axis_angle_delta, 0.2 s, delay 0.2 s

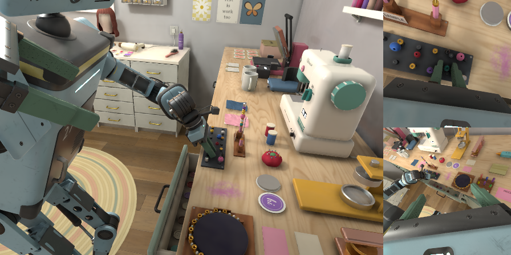R 268 -319 410, 62 48 -62, 49 -86 -17, 110. L 508 100 23, 54 -8 -84, -14 -99 0, 21. Base. Camera 406 -601 529, 3 86 -50, 100 -1 4

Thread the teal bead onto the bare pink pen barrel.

right position: 0.0 0.0 0.0
left position: 0.0 0.0 0.4; gripper: 0.9
base: 0.0 0.0 0.0
